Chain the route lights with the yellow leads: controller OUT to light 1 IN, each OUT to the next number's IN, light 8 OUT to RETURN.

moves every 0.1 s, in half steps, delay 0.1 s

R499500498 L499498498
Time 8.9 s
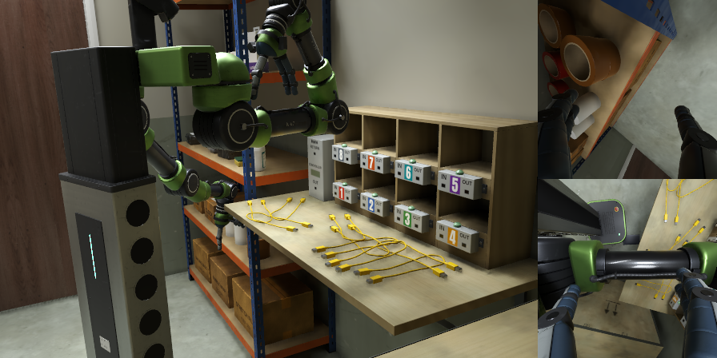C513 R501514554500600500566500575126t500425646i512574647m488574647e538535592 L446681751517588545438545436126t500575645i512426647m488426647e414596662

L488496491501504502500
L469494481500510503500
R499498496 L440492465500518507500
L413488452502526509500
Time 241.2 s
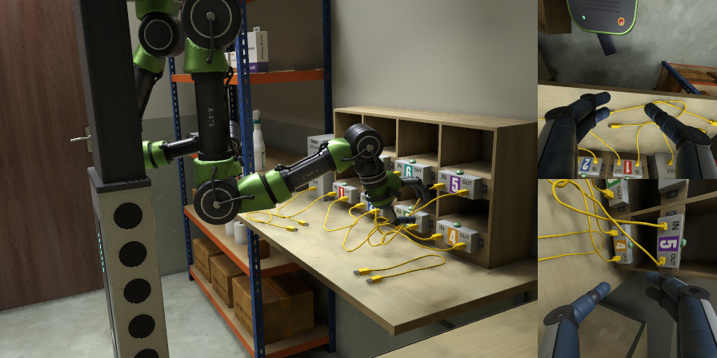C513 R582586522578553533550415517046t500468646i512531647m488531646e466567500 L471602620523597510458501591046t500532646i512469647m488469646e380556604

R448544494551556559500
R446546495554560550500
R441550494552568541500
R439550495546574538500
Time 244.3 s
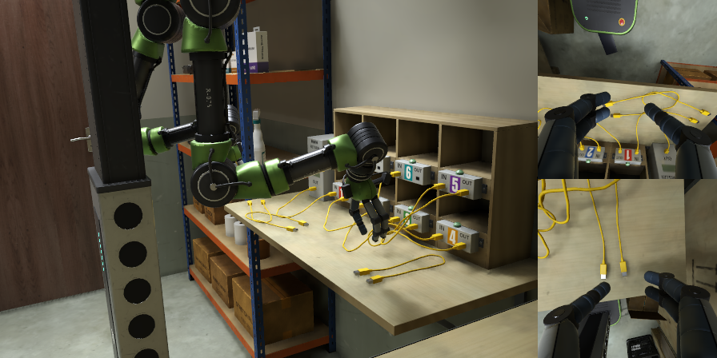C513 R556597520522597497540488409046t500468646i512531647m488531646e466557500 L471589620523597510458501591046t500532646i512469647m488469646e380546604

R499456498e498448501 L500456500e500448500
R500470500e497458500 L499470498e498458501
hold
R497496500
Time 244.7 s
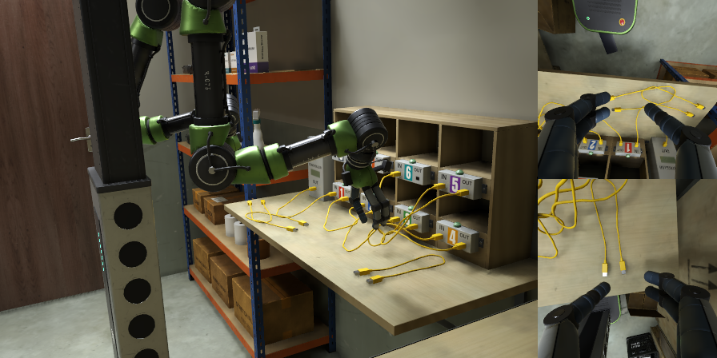C513 R556591520522597497539488409046t500468646i512531647m488531646e466549500 L471582620523597510458501591046t500532646i512469647m488469646e380538603

R497500500
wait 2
R496522498499500508500 L498500501
R492548496496500518500
R488584491493500530500
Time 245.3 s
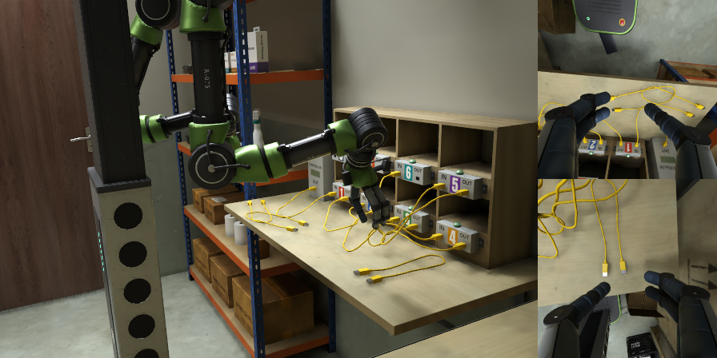C513 R556591520521598497540489409046t500468646i512531647m488531646e466548500 L471582620523597510458501591046t500532646i512469647m488469646e380537604

R490606493490500537500
R502618496490500540500
R518612504491500539500
R535578514493500528500
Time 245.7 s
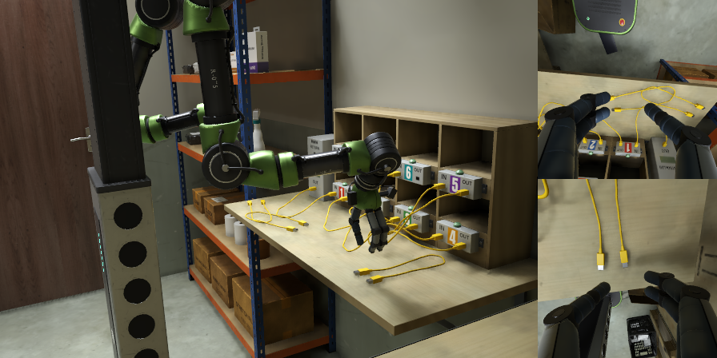C513 R554605519504600493541492409046t500468646i512531647m488531646e475548501 L471582620523597510458501591046t500532646i512469647m488469646e380537603

R543542521496500515500
R533514518
hold
R501498502500500500500
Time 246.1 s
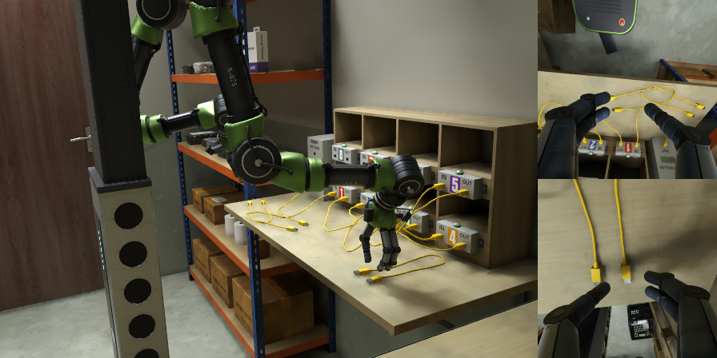C513 R560619521488599489542495409046t500468646i512531647m488531646e490546502 L471582620523597510458501591046t500532646i512469647m488469646e380537603

L496498498
hold
hold
hold
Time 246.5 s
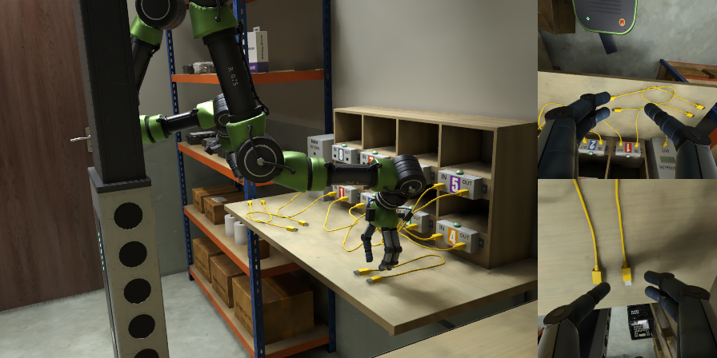C513 R560618522488599489542495409046t500468646i512531647m488531646e490546503 L471582620523597510458501591046t500532646i512469647m488469646e380537604

hold
hold
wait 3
R497498500
hold
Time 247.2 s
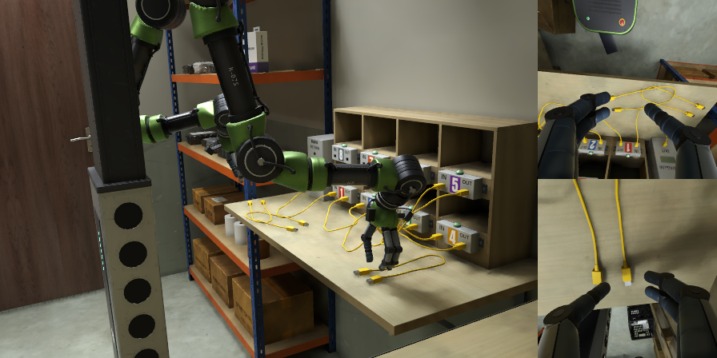C513 R561618522488599489542495409046t500468646i512531647m488531646e490546503 L471582620523597510458501591046t500532646i512469647m488469646e380537604

hold
R497510500t500504500i500496500m500496500
R498524497500498500500t500505500i500495500m500495500
R498536497t500505500i500495500
R499538498502498499500t500505500i500495500m500495500
